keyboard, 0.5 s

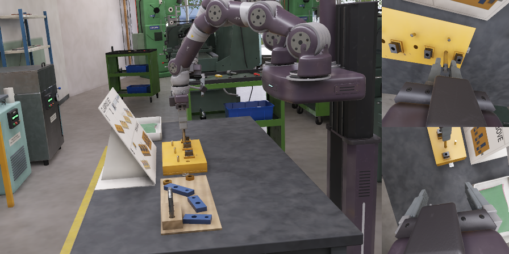R -22 303 1824, -6 87 -48, -100 -6 0, 94. L -54 390 1621, 0 100 0, -7 0 100, 24. Base. Camera 506, -1 24 97, 100 6 0

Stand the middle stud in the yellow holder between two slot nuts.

L> a1 r50 s12
